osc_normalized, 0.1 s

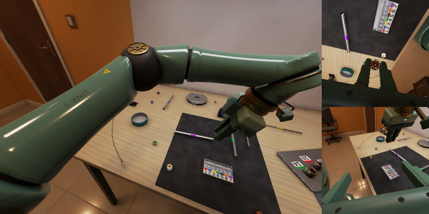R 372 -189 217, 27 90 -35, 96 -21 19, 110. L 503 4 187, -5 37 -93, -99 -13 0, 20. Base. Camera 194 40 471, 72 37 -59, 46 -89 0

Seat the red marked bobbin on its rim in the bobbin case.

[0.000, 0.000, 0.000, 0.000, 0.000, 0.000, -1.00, 0.001, -0.010, -0.064, 0.011, 0.004, -0.008, 0.72, 0.000, 0.000, 0.000]
